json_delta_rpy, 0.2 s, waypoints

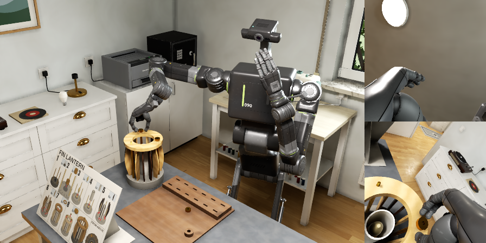R 308 -496 1079, 0 0 -100, 30 -95 0, 32, tips 14 24 124, 24 70 125, 7 71 125, -10 40 60, -22 41 54. L 220 38 1453, -58 -62 53, -64 -4 -76, 96, tips 15 12 123, 21 -106 124, 4 -106 125, -13 -107 122, -28 -104 102. Base. Camera 1669 294 1885, -83 -35 -44, -39 92 0

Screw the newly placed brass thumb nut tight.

{"right": {"position": {"x": 0.8, "y": -0.2, "z": -0.1}, "rotation": {"roll": 0.1, "pitch": 0.0, "yaw": 4.3}, "thumb": {"thumb_x": 0.7, "thumb_y": -0.5, "thumb_z": 0.0}, "index": {"index_x": 0.4, "index_y": 0.0, "index_z": 0.0}, "middle": {"middle_x": -0.1, "middle_y": 0.0, "middle_z": -0.1}, "ring": {"ring_x": -0.1, "ring_y": 0.3, "ring_z": 1.9}, "little": {"little_x": 1.0, "little_y": -1.7, "little_z": 4.3}}, "left": {"position": {"x": 0.2, "y": -0.1, "z": 0.0}}, "base": {"forward": 0.0, "left": -0.1, "turn_left": 0.0}}
